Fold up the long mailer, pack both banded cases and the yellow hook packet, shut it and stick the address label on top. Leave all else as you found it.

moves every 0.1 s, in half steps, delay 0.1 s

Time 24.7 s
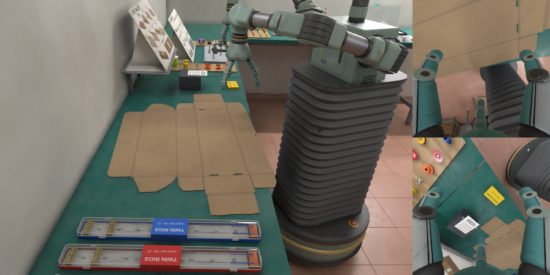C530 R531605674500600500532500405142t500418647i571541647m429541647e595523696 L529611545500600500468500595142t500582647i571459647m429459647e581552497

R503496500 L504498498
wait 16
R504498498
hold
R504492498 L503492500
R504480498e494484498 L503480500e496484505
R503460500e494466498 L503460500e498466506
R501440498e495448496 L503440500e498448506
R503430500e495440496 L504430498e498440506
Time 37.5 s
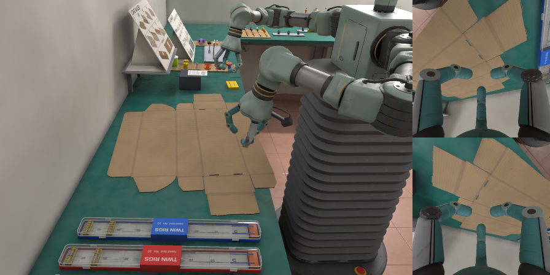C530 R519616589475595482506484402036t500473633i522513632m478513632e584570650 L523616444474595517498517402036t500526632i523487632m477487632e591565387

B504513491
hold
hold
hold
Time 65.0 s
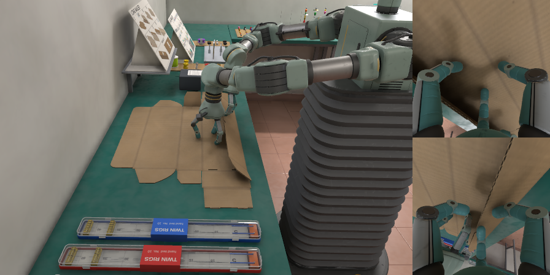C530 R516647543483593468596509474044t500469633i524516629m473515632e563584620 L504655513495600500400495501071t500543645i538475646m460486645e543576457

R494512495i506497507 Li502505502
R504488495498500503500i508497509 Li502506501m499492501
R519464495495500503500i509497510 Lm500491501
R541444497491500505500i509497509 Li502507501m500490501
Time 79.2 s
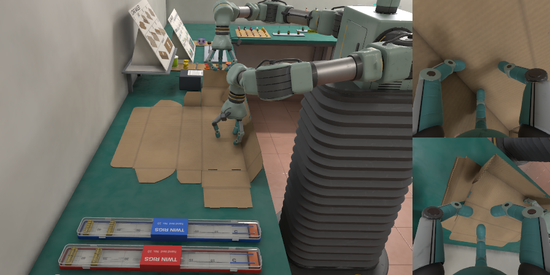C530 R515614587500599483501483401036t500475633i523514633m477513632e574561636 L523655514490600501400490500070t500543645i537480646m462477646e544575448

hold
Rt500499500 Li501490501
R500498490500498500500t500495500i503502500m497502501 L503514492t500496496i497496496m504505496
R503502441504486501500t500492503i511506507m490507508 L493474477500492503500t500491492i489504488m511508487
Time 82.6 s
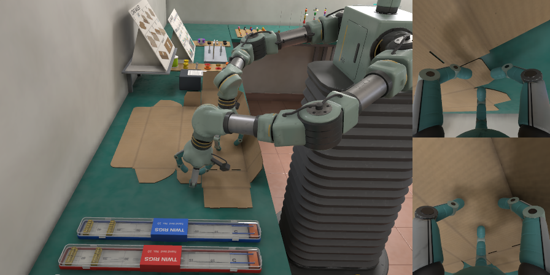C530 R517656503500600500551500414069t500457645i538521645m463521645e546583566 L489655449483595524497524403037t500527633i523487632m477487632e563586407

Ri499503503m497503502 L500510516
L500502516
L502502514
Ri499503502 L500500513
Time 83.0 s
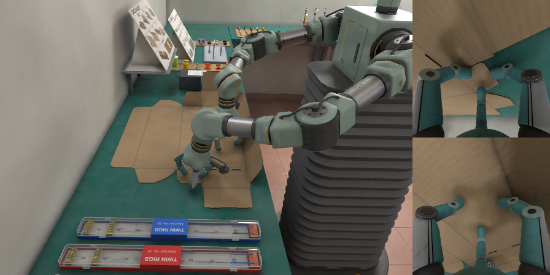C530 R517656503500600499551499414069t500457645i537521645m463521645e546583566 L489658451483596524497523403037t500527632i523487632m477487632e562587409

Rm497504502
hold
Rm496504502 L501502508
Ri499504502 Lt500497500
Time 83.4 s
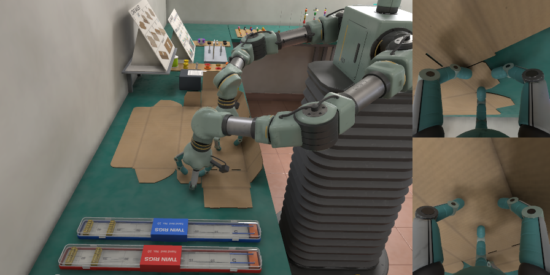C530 R517655503500600499551499414069t500457646i537521646m464520646e546583566 L489658451483596523497523403038t500528632i523487632m477487632e562587409

Rt500501500m496505501
hold
L502498507507502501500t500496500
L502490507516504502500
Ri499504501m495505501 L503482505528506504500t500495500
L503474505535508504500t500495500
Ri499504501 L502466507536508506500t500494499
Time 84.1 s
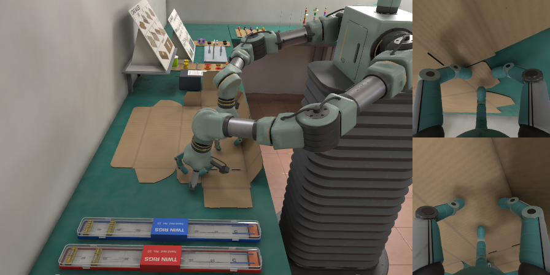C530 R517656503501600499551499414069t500457645i537521646m463521645e546583566 L489657451482594528496528404039t500529634i523487632m477487632e563588408

Rm495505502 L501460511538508507500t500493498
L502456517531506509500t500493497
L502454527523506510500t500492496
Ri499505502m495506502 L501452537511504509500
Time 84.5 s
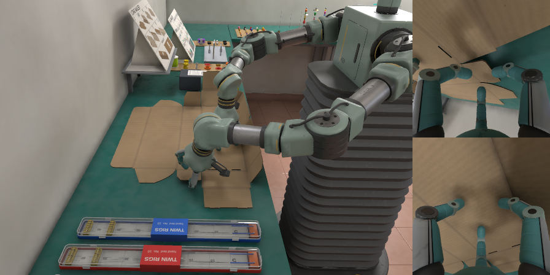C530 R517656503500600500551500414069t500457645i538521645m463521645e546583566 L489652451481587545491544411039t500529634i523487632m477487632e567589404

Rm494506502 L502452550504502508500t500493497
L501456560496500505500
R503522502 L502462568490498503500t500497501
L503472574484496500500t500500503
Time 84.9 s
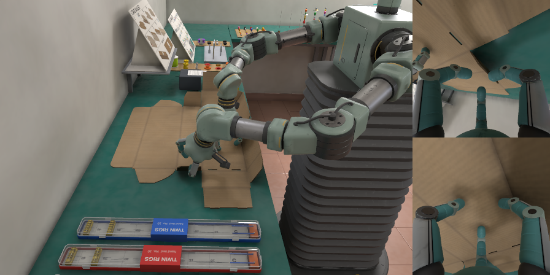C530 R517656503500600499551499414069t500458645i537522645m463522645e546583566 L489645456477585548488547412034t500522629i523487632m477487632e567587402

Rt500499501 L503482577478494498500t500502504
Ri498504502 L502494578476492499500t500505504
L500506577476492499500t500506504
Rm493505502 L499520576477494500500t500507504
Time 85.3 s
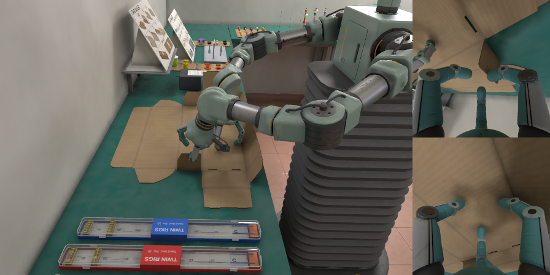C530 R517656503500600500551500414069t500458646i537522645m463522645e546583566 L489641467476589539490538408033t500520630i523487632m477487632e562584406

Rt500498500 L500532571479494501500t500507504
Ri499503502 L500542564483496499500t500506504
L501544557t500503502
Rt500498500 L500548546494498501500t500502501e482520545
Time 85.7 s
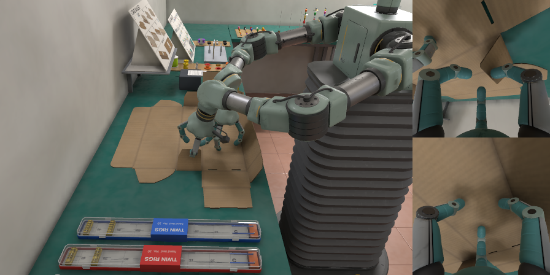C530 R517656503500600500551499414069t500458646i537522645m463522645e546583565 L489645477475593528493527404038t500528634i523487632m477487632e557584415

L499548537t500501500
L499542527t500500499
L501532518t500499499
Rm493506502 L502510507
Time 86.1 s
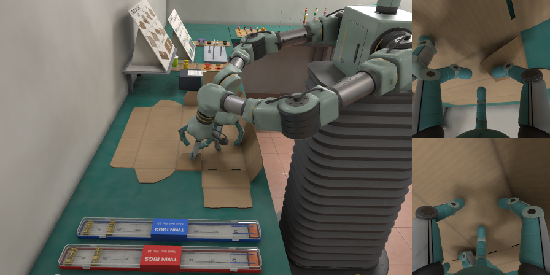C530 R517656503500600499551499414069t500457645i537522645m463521645e546583566 L488652483475593526494525403038t500529635i523487632m477487632e555587421

L505480491t500498499
L504448472t500498499
L503426454t500498499
Rm492506501 L501410450500500500500t500499499i502499501
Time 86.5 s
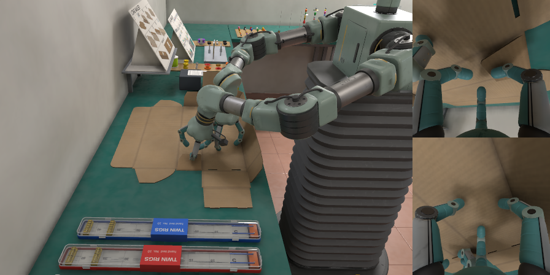C530 R517656503500600499551499414070t500457645i537522645m463521646e546583566 L488651483475593525494525403037t500527633i522487632m477487632e555587421

L501400457497500500500
L501410473
L501438486
Rm492506502 Li500500499
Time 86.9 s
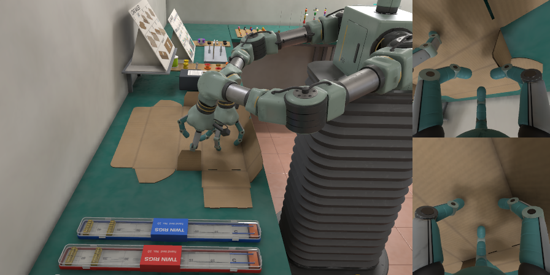C530 R517656503501600499551499414070t500457645i537522645m463521645e546583566 L488638476474593525494524403037t500526632i523487633m477487632e556578414

L500488497498498499500
hold
hold
Ri500504501
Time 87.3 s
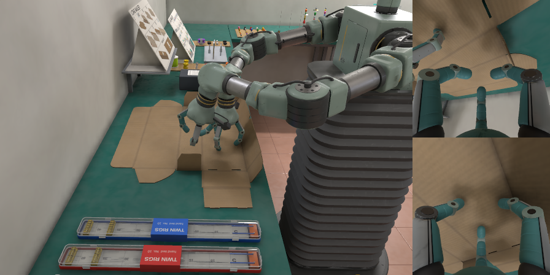C530 R517656503501600499551499414070t500457645i537522646m463521645e546583566 L489634475475594524495523403037t500526632i523487632m477487632e555576414

hold
L517486478502502497500t500492500i493504500m507504500
L546466439506502492500t500489500i490506500m510506500
Rt500499501m491506502 L583450405510502487500i490505500
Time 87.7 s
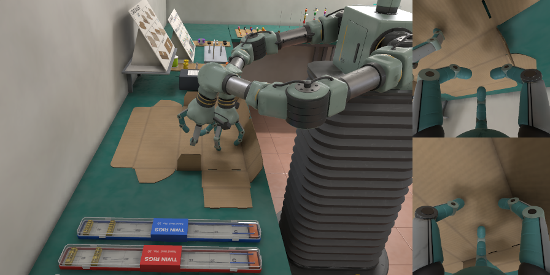C530 R517656503500600499551499414070t500457645i537522645m463521645e546583566 L489634475475594524495523403035t500525632i522487632m478488633e556576414

L614444391512502484500t500498498i496502497m505502497
L641454405514502483500t500501500i498501500m503501500
Ri500503502 L663472435512502482500t500501499i497502498m504502498
L678490465512502482500t500494497i490506495m510506494
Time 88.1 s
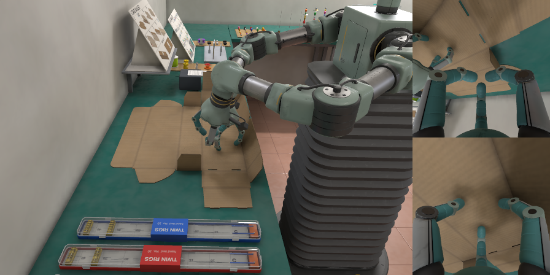C530 R517656503500600500551500414070t500457646i537522645m463522645e546583566 L503626461481594529496529404016t500517631i514492631m487492631e567572397

L687500482512502482500t500500501i500500501m501500500e607500416
L688516491513502480500t500495498i495503497m506503497e608504425
Rt500499500 L683534494513502480500t500501503i504498504m495497504e604506437
L662562501513502480500
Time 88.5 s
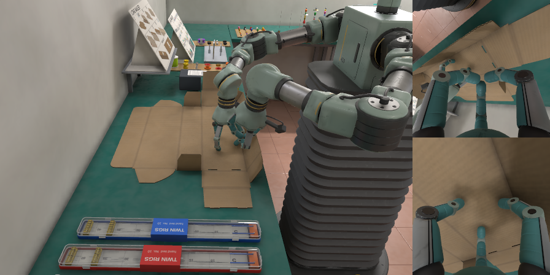C530 R517655503500600500551500414071t500457646i537521645m462522646e546583566 L530625456489593535498535406008t500515631i510494630m492495629e584572383

L629588505512502482500i504498503
L583602507
Rm496504502 L542604505
L497576495
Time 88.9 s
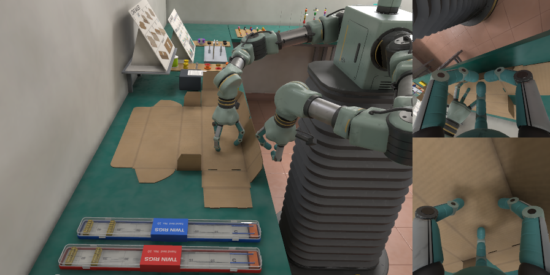C530 R517655503500600499551499414073t500456646i537521645m459523646e546583566 L552637457498591541501541409012t500515633i512493632m488493632e596576377

Rm497503502 L451532479
Rt500501500i499504502m498502502 L417494470
Rt500503500i496500500m502499501 L401480467m497501501
Rt500507499i492496499m508496500 L399482476m496502502
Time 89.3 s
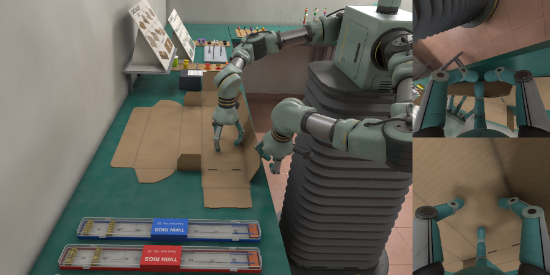C530 R517655503500600499551499414073t500456646i538521645m460523646e546583566 L549645455499591542501542409012t500515633i513493632m491490631e595579378

Rt500508498i490495498m510495499 L408484491501500498500m496502502
Rt500506499i491496499 L418486507m495502502
Rt500502500i496499500m506497500 L429488523
Rt500499501i500501501m504498501 L442486538m496500501e442500538
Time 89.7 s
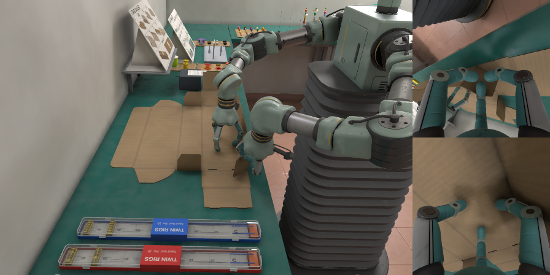C530 R516656502499600499551499414063t500462644i532518644m462522645e546584566 L535643451500591543501543410012t500515633i513493632m488494632e588579382

Rt500498501i502502501m502499501 L460486550m497499501
L478484559m498498501
Rt500497501i503502502m501499502 L499486566
L514490570m499497501
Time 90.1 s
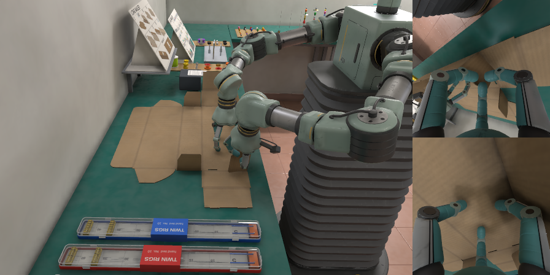C530 R516656502499600499551500414063t500462644i532518644m462522645e546584566 L527641457500590543501543410014t500515633i513493632m486495632e580579387

Rt500496501i504503502m500500502 L524498570
L531508568i500497501m501499500
L537516560m502500500
Rm500500501 L540522552i501497502
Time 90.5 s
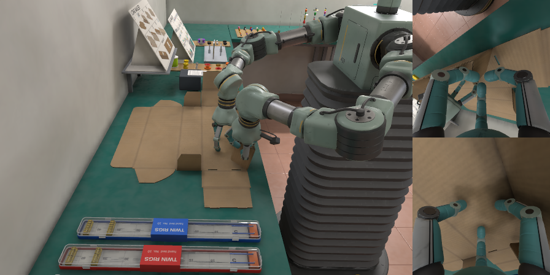C530 R516656502499600499551500414063t500462645i532518644m462522645e546584566 L529640467500591542501542409014t500515633i512495631m485492633e576581391

L541524542
L524512524i502498502
L496492499
L470472471i502499502
